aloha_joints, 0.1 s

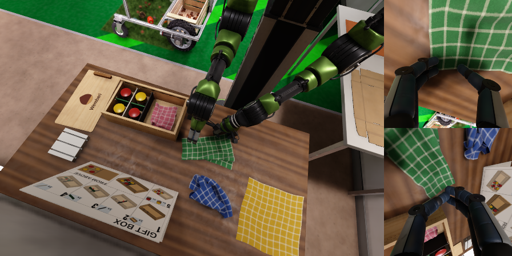R joints 1 5 82 0 -104 -1, 509 -230 120, 38 0 -92, 92 0 38, 0, tips 0 -5 144, 12 3 146, -12 3 146. L joints -42 7 59 27 -31 140, 397 -100 21, 0 0 -100, 44 -90 0, 35, tips 0 27 146, 12 -26 147, -12 -25 147. Torso joints 843. Base. Camera 776 -191 813, -41 -8 -91, -34 94 7
[-0.738, 0.125, 1.031, 0.468, -0.539, 2.436, 0.28, 0.000, 0.027, 0.146, 0.012, -0.026, 0.147, -0.012, -0.025, 0.147, 0.020, 0.082, 1.424, -0.009, -1.811, -0.025, 0.00, 0.000, -0.005, 0.144, 0.012, 0.003, 0.146, -0.012, 0.003, 0.146, 0.843, 0.000, 0.000, 0.000]

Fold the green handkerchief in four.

[-0.737, 0.132, 1.007, 0.482, -0.524, 2.419, 0.28, 0.000, 0.027, 0.146, 0.012, -0.026, 0.147, -0.012, -0.026, 0.147, 0.020, 0.082, 1.424, -0.009, -1.811, -0.025, 0.00, 0.000, -0.004, 0.144, 0.012, 0.003, 0.145, -0.012, 0.002, 0.146, 0.843, 0.000, 0.000, 0.000]
